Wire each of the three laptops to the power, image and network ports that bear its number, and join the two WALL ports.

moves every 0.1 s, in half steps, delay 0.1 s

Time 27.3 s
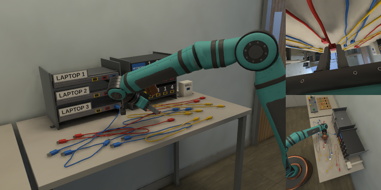C518 R510611522571563532459499591016

R477454503499466502500
R459448507499448502500
R436452509499426502500
R419460512500414500500
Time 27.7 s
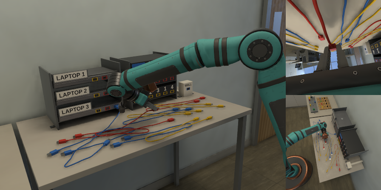C518 R507606523565563541446500584016

R403472510502404501500
R394480510501402501500
R389488510500400503500
R386494510499402503500
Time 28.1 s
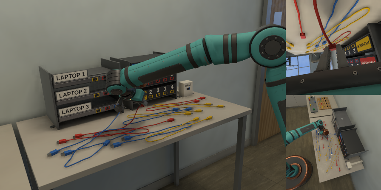C518 R493601524539564567413501550016

R386500512499402503500
R385508511500402502500
R387514516500406502500
R394520519500412502500
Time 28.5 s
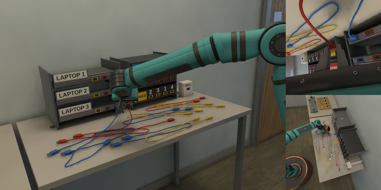C518 R475601527500564577400501499016

R408524525499424504500
R424526529499438504500
R446524529499458502500
R465520525499474502500
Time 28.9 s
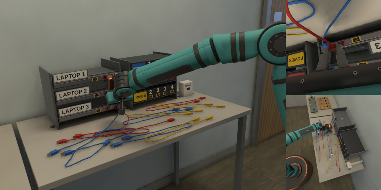C518 R459605530467564569410500457016

R481514517
hold
hold
hold
